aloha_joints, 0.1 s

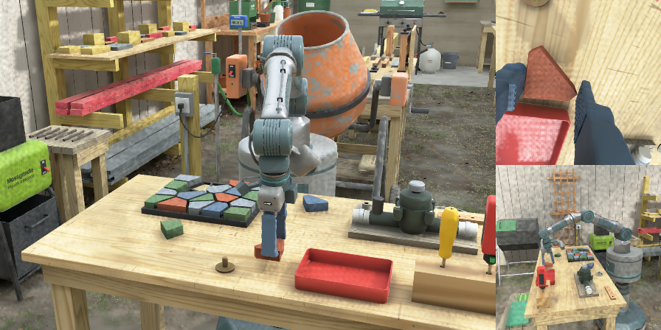R joints 1 57 56 2 77 -79, 710 0 64, -19 4 -98, -96 21 19, 62. Torso joints 132. Base. Camera 1851 46 625, -94 -9 -33, -10 100 -1
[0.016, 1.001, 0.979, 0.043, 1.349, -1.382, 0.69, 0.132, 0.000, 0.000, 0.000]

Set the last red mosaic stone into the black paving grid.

[0.052, 0.887, 1.149, 0.092, 1.280, -1.150, 0.58, 0.132, 0.000, 0.000, 0.000]
